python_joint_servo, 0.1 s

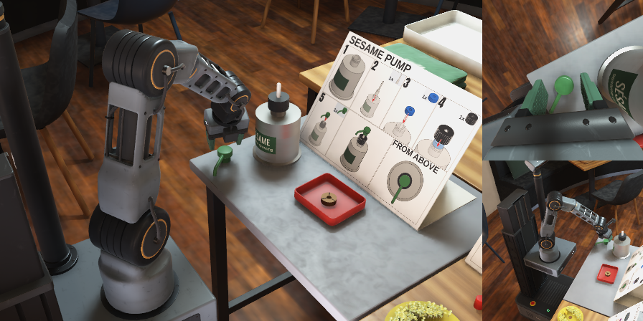R joints -29 9 122 29 35 111, 399 246 62, 11 38 -92, 97 -25 1, 57. Torso joints 343. Base. Camera -174 -798 885, 41 69 -60, 86 -52 -1
arm.servo_j([-0.500, 0.162, 2.132, 0.513, 0.612, 1.930])
arm.gripper.move(0.057)
torso.move(0.343)
base.move(0.000, 0.000, 0.000)

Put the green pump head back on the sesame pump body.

arm.servo_j([-0.500, 0.201, 2.149, 0.557, 0.566, 1.874])
